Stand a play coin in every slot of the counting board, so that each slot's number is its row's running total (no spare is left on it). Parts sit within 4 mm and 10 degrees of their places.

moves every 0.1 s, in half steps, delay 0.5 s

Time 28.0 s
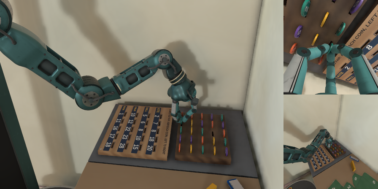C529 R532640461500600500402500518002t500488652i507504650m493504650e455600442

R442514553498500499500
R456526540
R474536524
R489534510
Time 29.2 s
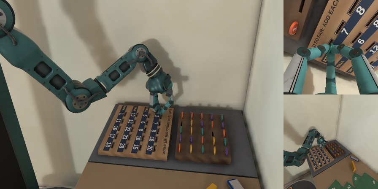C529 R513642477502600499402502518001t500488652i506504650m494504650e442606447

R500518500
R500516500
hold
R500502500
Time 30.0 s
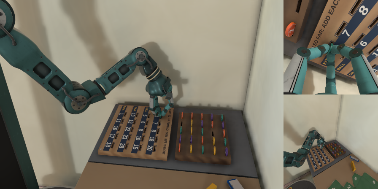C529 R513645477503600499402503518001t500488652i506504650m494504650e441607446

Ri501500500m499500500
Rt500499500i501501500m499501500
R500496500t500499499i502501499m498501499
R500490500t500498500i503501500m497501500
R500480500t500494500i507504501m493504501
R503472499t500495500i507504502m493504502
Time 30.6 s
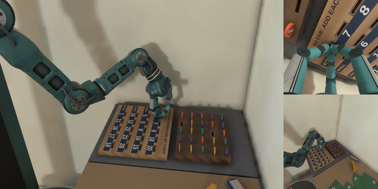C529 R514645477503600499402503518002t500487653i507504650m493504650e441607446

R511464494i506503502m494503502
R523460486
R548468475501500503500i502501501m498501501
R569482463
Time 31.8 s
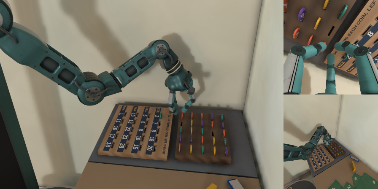C529 R533635467501600500402501518022t500480652i516509652m484509652e457598445

R506508496
R503502499
hold
hold
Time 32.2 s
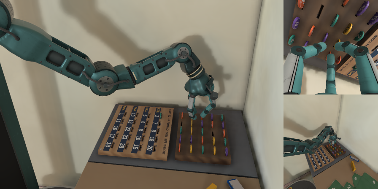C529 R548636459500600500402500518022t500480652i516509652m484509652e468588443

R500514500
R500528500t500503500i498499500m502499500
R500530500t500505500i496498500m504498500
R500522500t500505500i496497500
Rt500505500i496497500m504497500
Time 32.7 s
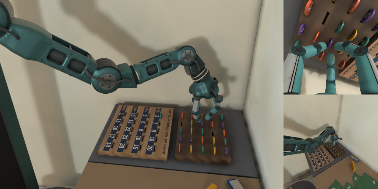C529 R550637458500600500402500518022t500480652i516509652m484509652e470586442

Rt500505500i495497500m504497500
R500500500t500505500i495497500m504497500
Rt500503500i495497500m505497500
R500494500t500500499i500500499m505497499
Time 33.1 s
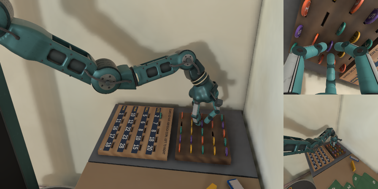C529 R550641458500600500402500518018t500482652i515509653m485509653e469587442

R500486500m506497499
R500478500t500506497i494496497m505497497
R496472500t500513495i486492493m510494494
R484468502t500518492i481488489m515491489
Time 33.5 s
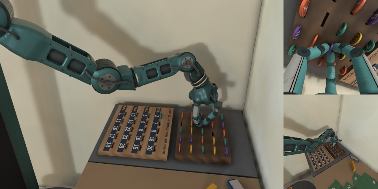C529 R550643458500600500402500518008t500488653i510506653m489506653e469587442

R466468507t500518491i482489488m517490488
R442476514i483489488
R418488517t500517491i484489489m516490488
R404496519498500499500i484489489
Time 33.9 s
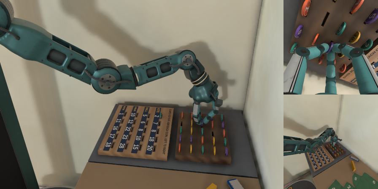C529 R550640458500600500402500518004t500487653i509505652m493504653e469587442

R400500519i484489489
R402506520498500499500i484489489m515490489
R409512519i484489489m515490489
R431526513500500500500i484489489m515490489
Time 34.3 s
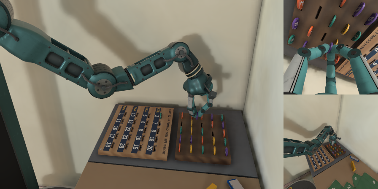C529 R543634459501600500402501518001t500489653i506504652m494504652e464592442

R457536507i485489489m515490489
R479536504i485488489m515489489
R493526501i485488489m515489489
R499514502t500517490i485488489m515489489
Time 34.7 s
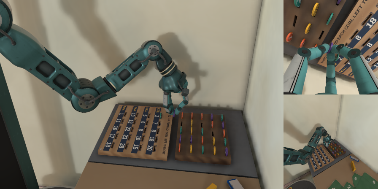C529 R522634463503600500402503518001t500488653i506504652m494503652e449604442

Ri485488489m515489489
Ri485488489m515489489
Ri485488489m514489489
Ri486488489m514489489
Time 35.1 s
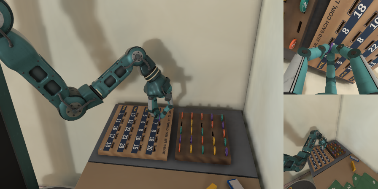C529 R512640465503600500402503518001t500488653i506504652m494503652e439610441

R500508500i486487489m514489489
R500514500i486487489m514488489
R501518498i486487489m514488489
R501516498i486487489m514488489
Rt500518490i486487489m514488489
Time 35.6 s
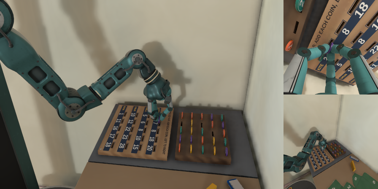C529 R511642465503600500402503518000t500489653i506504652m494504652e438610441

Ri486487489m514488489
Ri486487489m514488489
Ri487487489m514488489
Rt500514493i489490492m510491492
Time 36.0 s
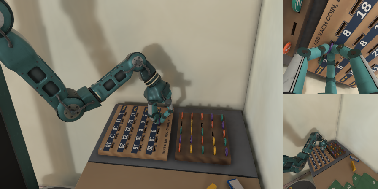C529 R512645465503600500402503518000t500489653i506504652m494503652e438610440

R500502500t500505498i496496498m504497498
Rt500499500i501500500m499500500
R500502500t500499500i501501500
Rt500499499i502501499m499501499
R500498500t500498499m498501499
R500492500t500495499i506504500m493504500
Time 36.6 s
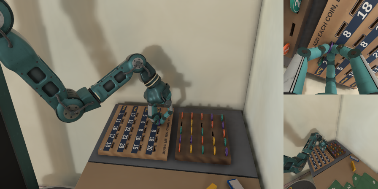C529 R511645465503600500402503518001t500488653i506504652m494504652e437611440

R500480500t500492499i510506500m489506500
R503470499t500495500i508505501m492505501
R514460498t500499500m496502501
R533458495i501501501
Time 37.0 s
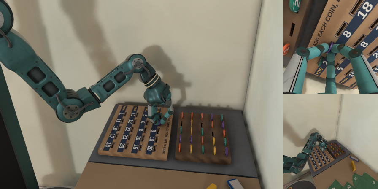C529 R511646465503600500402503518005t500486653i508505652m492504652e437611440

R564470489
R589484480500500500500
R604494478499500497500
R608498478
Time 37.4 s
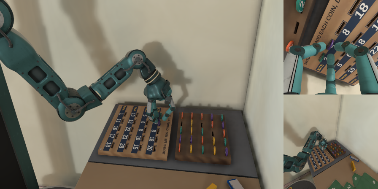C529 R512641465503600500402503518023t500479652i517510652m483510652e439610440

R607500479500500496500
R603498480
R589502482
R574504485
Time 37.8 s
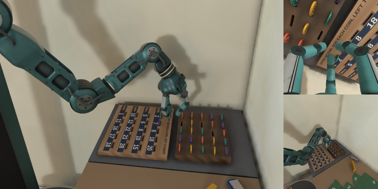C529 R527635462503600499402503518023t500480652i517510653m483510653e450604442

R550508491
R528510495
R512508499
R504502500
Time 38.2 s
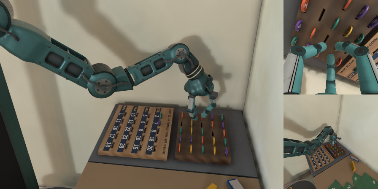C529 R549635458504600499402504518023t500480652i517510653m483510653e466591442

hold
hold
R500516500
R500530500t500502500i497498500m503498500
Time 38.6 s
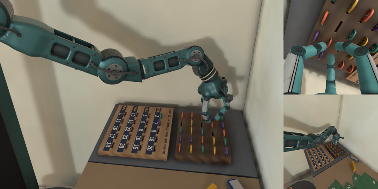C529 R559637456504600499402504518023t500480652i517510653m483510653e475579442

R500530500t500504500i495497500m505497500
R500520500t500504500
R500510500t500504501i495497500m505497500
Rt500504501i495497500m505497500
Rt500505500i495497500m505497500
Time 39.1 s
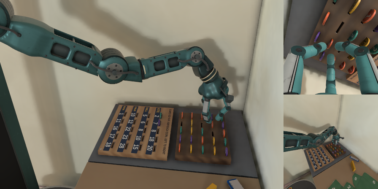C529 R559638456505600499402505518023t500480652i517510653m483510653e475578442

Rt500506499i495497499m505497499
R499494502t500501499i494497499m501499499
R499486502t500505498i494497497m506497497
R500478500t500511494i488493492m512493492
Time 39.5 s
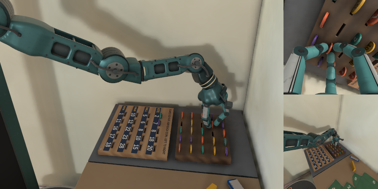C529 R559643456505600499402505518012t500485652i512507653m488507653e476578442

R496474498t500517491i483490488m518489488
R486468498t500517491i483490488m518490488
R468466499t500517491
R440476498m516490489
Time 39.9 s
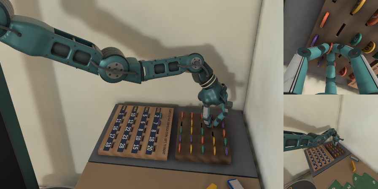C529 R559643456505600499402505518005t500487654i508505653m491505653e476578442

R417488496t500516491m516490489
R404496495i484490488m516490489
R399500495501500503500
R398502494500500504500
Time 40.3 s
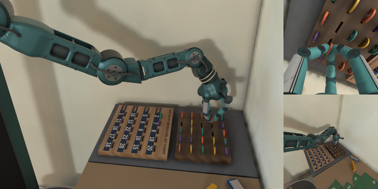C529 R558638456505600499402505518001t500488653i506503652m494504652e474581442

R399502495
R402506494
R408512495500500504500i484490488m516490489
R432524496i484490488m515489489
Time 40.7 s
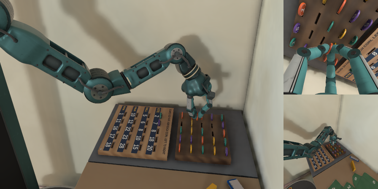C529 R542633455506600499402506518000t500488653i506503652m494504651e461596440

R457536499i485490488m515489489
R478536499i485490489m515489489
R494526499i485489489m515489489
R500514500i485489489m515489489
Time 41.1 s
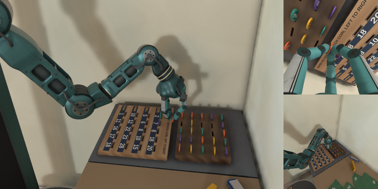C529 R520634454505600500402505518000t500488653i506503652m494504651e445607437

Ri485489489m515489489
Rt500517491i485489489m515489489
Ri485489489m515489489
R500502500i485489489m515489489
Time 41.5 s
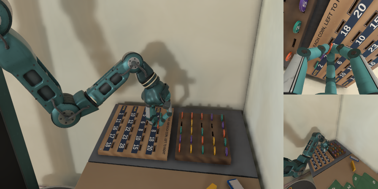C529 R509640453503600500402503518000t500488653i506503652m494504651e435612435

R500508500i485489489m515489489
R500514500i485489489m515489490
R500516500i485489489m515488490
R500514500i485489489m514488490
R500508500i485489489m514488489
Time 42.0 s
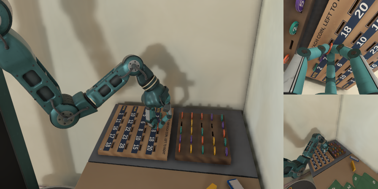C529 R509642453503600500402503518000t500488653i506503652m494504651e435613435

Ri485488489m514488489
R500500500i485488489m514488489
Ri485488489m514488489
Rt500513493i489491492m511491492
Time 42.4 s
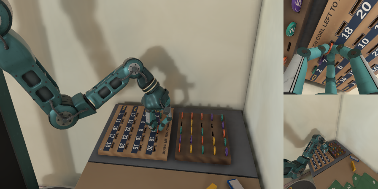C529 R509645453503600500402503518000t500488653i506503652m494503652e434613434

R500502500t500504498i496497498m504497498
Rt500499500i501500500m499500500
Rt500499500i501501500
Rt500499500i502501500m499501500
R500498500t500498500m498501500
R500492500t500495500i506504500m493504500
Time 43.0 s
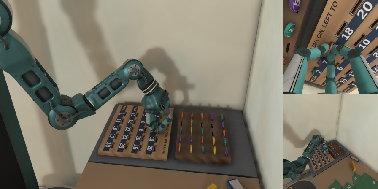C529 R509645454503600500402503518001t500488653i506504652m494504652e434613434

R500480500t500492499i509505500m490506500
R501470498t500495499m492504500
R508464491t500499499
R517462481t500501500
R532470462
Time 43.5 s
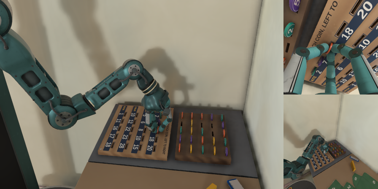C529 R509645454503600500402503518006t500485653i508505652m492505652e433613434

R549480443499500502500
R558492432
R561498426501500503500
R558500427
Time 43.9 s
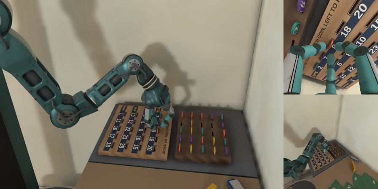C529 R509641453503600500402503518022t500479652i516509652m484509652e436612435

R556500433
R546502446500500500500
R536506457
R523508473
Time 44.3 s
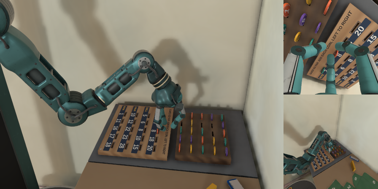C529 R519635442502600500402502518023t500480652i517510652m483510652e444609432

R514510484
hold
hold
hold
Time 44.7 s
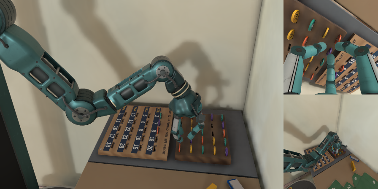C529 R530635429500600500402500518023t500480652i517510652m483510652e453604426

hold
R498516499
R498528499t500503500i498499500m502499500
R498528499t500505500i496498500m504498500
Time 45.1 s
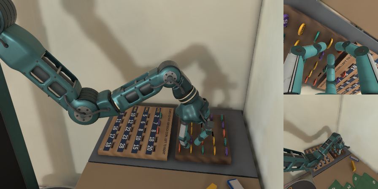C529 R535637424500600500402500518023t500480652i517510652m483510652e455602425

R500520500t500505500
R500512500t500505500i496498500m504498500
Rt500505500i496497500m504498500
Rt500505500i496497500m504498500
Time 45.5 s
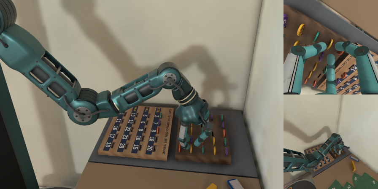C529 R534639424500600500402500518023t500480652i517510652m483510652e455603425

Rt500505500i495497500m504498500
R500494500t500499500i499500500m504497500
R500486500t500499499m505497499
R500478500m506497499
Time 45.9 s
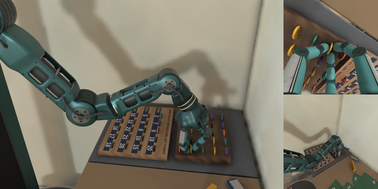C529 R534643424500600500402500518012t500486652i513508653m487507652e454604425

R497472501t500507498i494496497m504498498
R485466509t500514494i486492492m509495493
R469466521t500518491i481489488m515491489
R444476539t500518490m516490488
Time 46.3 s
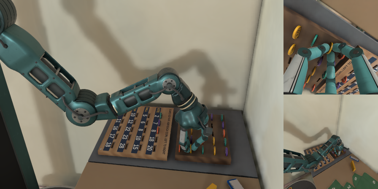C529 R534642424500600500402500518008t500487653i511506653m490506653e454604425

R422488553498500499500i485491490m515491489
R411500559499500497500t500517491i486491490m514491490
R414508556i486491490m514490490
R432524545500500500500i486491490m514490490
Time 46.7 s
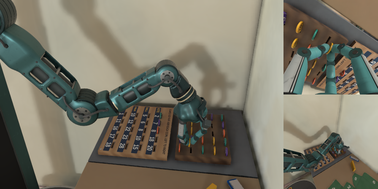C529 R533637424501600500402500518003t500488653i508505652m493504652e454603425

R454536530i486490491m514490490
R478538516i486490490m513490490
R493528506i486490490m513490490
R499516502i487490490m513489490
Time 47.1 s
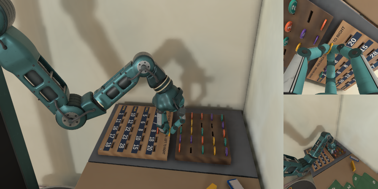C529 R516634436503600500402503518001t500488653i507504651m494504651e443610429

Ri487490490m513489490
Ri487489490m513489490
Ri487489490m512489490
Ri487489490m512488490
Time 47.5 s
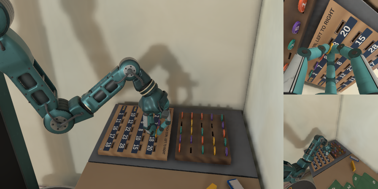C529 R507640441503600499402503518001t500488653i506504651m494504651e432614430

R500506500t500518490i487489490m512488490
R500514500i488489491m512488491
R500518500i488489491m512488491
R500516500i488488490m511487490
Ri488488490m511487490
R500502500i488488491m511487491
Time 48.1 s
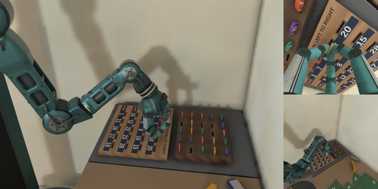C529 R507642442502600500402502518001t500488653i506504651m494504651e431614430

Ri488488491m511487491
Ri488488491m511487491
Rt500514493i491491494m509491494
R500502500t500505498i497497498m503497498
